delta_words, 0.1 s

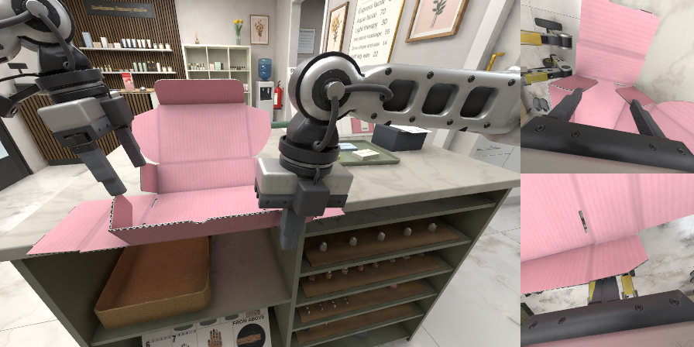R 42 221 219, -10 99 -2, 98 10 15, 0. L -224 149 300, 18 98 7, -18 -3 98, 86. Base. Head -12 27. Camera 1121, 0 45 89, 100 0 0

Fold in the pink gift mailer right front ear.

R right 0 open 1 L right 1 down 10 near 1 tipaway 0 close 16 B500500500
